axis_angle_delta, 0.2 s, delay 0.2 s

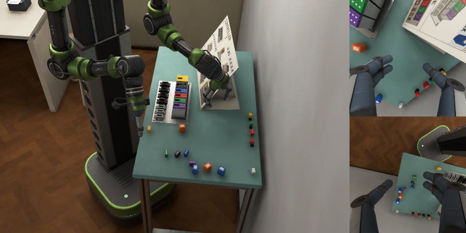R 393 -151 271, 0 0 -100, -91 43 0, 64, tips 0 -41 145, 12 40 146, -12 40 146. L 377 279 125, 0 -2 -100, 21 98 -2, 63, tips 0 41 145, 12 -39 146, -12 -40 146. Base. Camera 1193 -630 1303, -53 43 -73, 63 78 1

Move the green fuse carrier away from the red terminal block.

right position: 0.0 0.0 0.0; gripper: 6.4; thumb: 0.0 0.0 0.0; index: 0.0 0.0 0.0; middle: 0.0 0.0 0.0
left position: 9.7 6.7 -2.3; rotation: 0.03 0.00 1.00 22.4; gripper: 6.3; thumb: 0.0 0.0 0.0; index: 0.0 0.0 0.0; middle: 0.0 0.0 0.0
base: 0.0 0.0 0.0
